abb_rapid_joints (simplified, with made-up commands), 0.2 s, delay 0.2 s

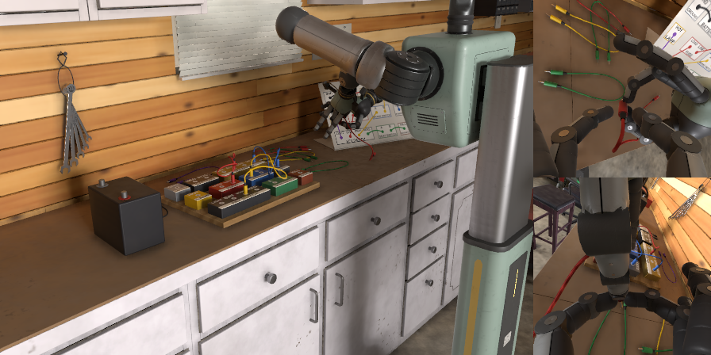R joints 57 64 -65 99 -40 33 106, 560 -160 192, 16 90 -41, 85 9 52, 6, tips 0 -14 129, 23 78 145, 0 9 129, -23 78 145. L joints 111 8 -112 109 -43 -23 -84, 544 -148 213, 50 -45 -74, -16 -89 43, 22, tips 0 21 145, 23 -103 129, 0 -18 146, -23 -103 129. Torso joints 834. Base. Camera -611 1358 658, 67 -66 -33, -70 -71 -2
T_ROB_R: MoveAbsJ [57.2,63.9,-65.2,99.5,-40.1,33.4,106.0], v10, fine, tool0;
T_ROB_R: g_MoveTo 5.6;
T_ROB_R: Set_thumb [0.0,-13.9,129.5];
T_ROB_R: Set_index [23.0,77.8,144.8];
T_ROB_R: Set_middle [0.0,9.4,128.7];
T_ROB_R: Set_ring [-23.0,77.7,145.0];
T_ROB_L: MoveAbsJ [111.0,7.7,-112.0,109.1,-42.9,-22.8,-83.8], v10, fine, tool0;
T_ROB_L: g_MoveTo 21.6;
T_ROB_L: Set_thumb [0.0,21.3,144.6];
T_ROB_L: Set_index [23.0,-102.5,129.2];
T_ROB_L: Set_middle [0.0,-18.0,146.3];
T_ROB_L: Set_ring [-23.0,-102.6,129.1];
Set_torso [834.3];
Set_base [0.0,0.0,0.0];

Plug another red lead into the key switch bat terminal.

T_ROB_R: g_MoveTo 0.0;
T_ROB_R: Set_thumb [0.0,-5.5,125.0];
T_ROB_R: Set_middle [0.0,-5.5,116.9];
T_ROB_R: Set_ring [-23.0,77.4,145.2];
T_ROB_L: MoveAbsJ [110.9,7.6,-112.1,109.1,-42.9,-23.0,-83.7], v10, fine, tool0;
T_ROB_L: g_MoveTo 13.7;
T_ROB_L: Set_thumb [0.0,16.4,145.1];
T_ROB_L: Set_index [23.0,-102.8,129.0];
T_ROB_L: Set_middle [0.0,-12.5,146.5];
T_ROB_L: Set_ring [-23.0,-102.0,129.3];
Set_base [0.1,0.1,0.0];
